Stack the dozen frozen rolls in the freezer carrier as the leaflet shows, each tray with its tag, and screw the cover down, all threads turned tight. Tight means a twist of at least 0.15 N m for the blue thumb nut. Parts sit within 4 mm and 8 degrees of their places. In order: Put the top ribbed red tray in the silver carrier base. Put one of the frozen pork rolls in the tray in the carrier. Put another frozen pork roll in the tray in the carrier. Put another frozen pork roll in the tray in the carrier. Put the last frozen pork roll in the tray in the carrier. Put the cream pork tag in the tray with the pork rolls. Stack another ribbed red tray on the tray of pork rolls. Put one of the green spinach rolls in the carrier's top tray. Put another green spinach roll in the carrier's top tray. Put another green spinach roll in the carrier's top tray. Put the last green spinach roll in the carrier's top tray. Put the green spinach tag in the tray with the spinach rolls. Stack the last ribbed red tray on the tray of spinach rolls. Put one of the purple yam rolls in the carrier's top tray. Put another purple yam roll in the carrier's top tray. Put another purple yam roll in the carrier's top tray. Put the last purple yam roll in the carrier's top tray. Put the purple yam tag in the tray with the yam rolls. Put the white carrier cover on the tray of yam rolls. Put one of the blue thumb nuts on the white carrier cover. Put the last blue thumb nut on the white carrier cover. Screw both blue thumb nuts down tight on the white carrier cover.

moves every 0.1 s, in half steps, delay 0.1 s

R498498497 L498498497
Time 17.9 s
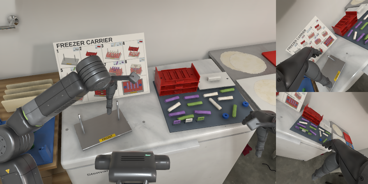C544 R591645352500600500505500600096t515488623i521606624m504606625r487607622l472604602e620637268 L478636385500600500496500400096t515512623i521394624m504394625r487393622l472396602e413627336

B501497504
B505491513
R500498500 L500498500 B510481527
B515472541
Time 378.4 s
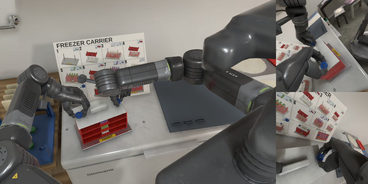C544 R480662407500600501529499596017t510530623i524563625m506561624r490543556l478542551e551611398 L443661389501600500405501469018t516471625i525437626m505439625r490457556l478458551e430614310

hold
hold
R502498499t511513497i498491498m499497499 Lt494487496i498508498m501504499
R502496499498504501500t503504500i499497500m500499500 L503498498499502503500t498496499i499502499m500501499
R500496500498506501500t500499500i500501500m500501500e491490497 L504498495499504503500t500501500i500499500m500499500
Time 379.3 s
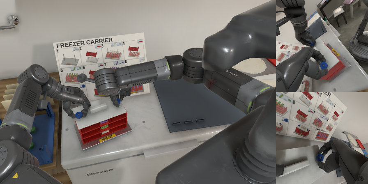C544 R480662407500600500530500595022t508527624i524565626m506563625r490543556l478542551e550610398 L444661389500600500405500470023t517474625i525435626m505436625r490457556l478458551e430614310

Rt505495500m500508500l500499504 Lt499505499m501493500r500501504l500501504
R502498499t505497501m500505501r500498506l500499503 Lt499502499i499496499m502492500l500501503
Rr500499504l501499505 Lt499500500m502493501r500501506l501501505
Rt502501501l500500503 Lt499499500m502494501l500500503
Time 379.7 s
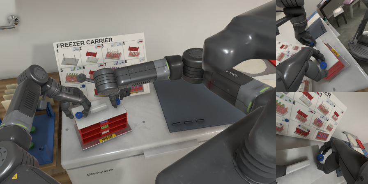C544 R480662407500600500530500595033t513522624i524570626m506571625r490541560l478540554e550610397 L443662389500600500405500470033t516478624i524429626m506431624r490458559l478459554e430614310

R504496499t501501500r500500502l500500503 L507496500m501494501r500500504l500500503
R504490499r500500502l500500502e498482501 L507490500m501494501r500500502l500500502
R504470499e494460502 L506470498r500500502
R509448499500498500500r500500502e502440506 L504448495500498500500m500494502
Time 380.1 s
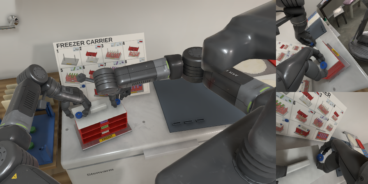C544 R480661407500600500530500595032t515523624i524570626m506570626r490541563l478540558e550609398 L443661389500600500405500470033t515477624i524429625m507430624r490459564l478460558e430614310

R522438493500488500500r500500502l501500501e519430514 L498436482500488500500m500497501l500500501
R535440488500476500500e542436523 L492438467500476500500m499503500r500501501
R548448485500466500500e560442529 L488448453500466500500i500501500m499505499
R554460481499462498500r500499501l500499501e571446527 L486458447500462500500l501501501
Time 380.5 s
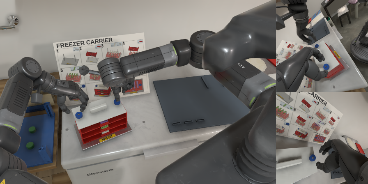C544 R484650406499600501520500598032t515523624i524570626m506570626r490541565l479540559e554596400 L442649385500600500408500460034t515477624i524429625m507426626r490460566l478460559e426610304

R557466481499460498500e574456525 L484466443500458500500
R557466481500460500500e578468523 L483466446500458500500
R558468483500458500500e577476518 L483468446500458500500
R555468482500460500500 L486466447500462500500
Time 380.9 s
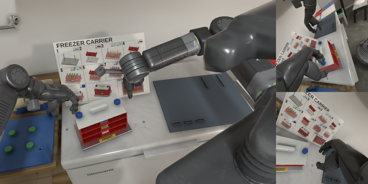C544 R495643402499600501492499600032t515523624i524570626m506570626r490540566l479539560e568587405 L438643374500600500423500436032t515477624i524430625m506429625r490460566l479461560e420608287

R548470485499466498500 L489470455500468500500
R537478487497474499500 L491476465500474500500
R520488494 L495488482
R509496499500496500500
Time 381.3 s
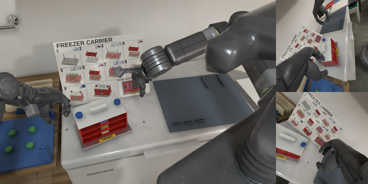C544 R503638399500600500471500596032t515523624i524570626m506570626r490540566l479539560e582584408 L436638366500600500439500421032t515477624i524430625m506429625r490460566l479461560e417605274

L503500501499500498500
R503498501500500500500
hold
hold
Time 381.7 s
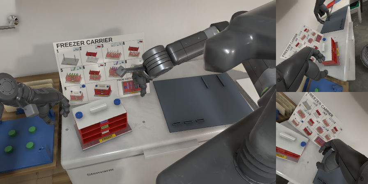C544 R503638399500600500470500595032t515523624i524570626m506570626r490540566l479539560e583584408 L435638366501600500439500421032t515477624i524430625m506429625r490460566l479461560e417605273

R503498498 L503496498
hold
hold
hold
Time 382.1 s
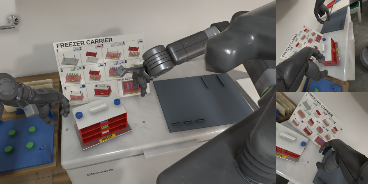C544 R503638399500600500470500596032t515523624i524570626m506570626r490540566l479539560e583584408 L436638365501600500439500421032t515477624i524430625m506429625r490460566l479461560e417605273

hold
hold
hold
hold
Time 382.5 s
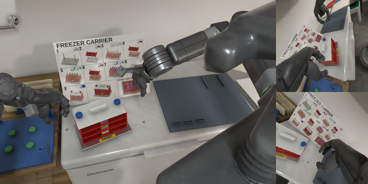C544 R503638399500600500470500596032t515523624i524570626m506570626r490540566l479539560e583584408 L436638366501600500439500421032t515477624i524430625m506429625r490460566l479461560e417605273

hold
hold
hold
hold
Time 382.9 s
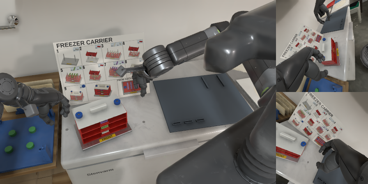C544 R503638399500600500470500596032t515523624i524570626m506570626r490540566l479539560e583584408 L436638366501600500439500421032t515477624i524430625m506429625r490460566l479461560e417605273

done
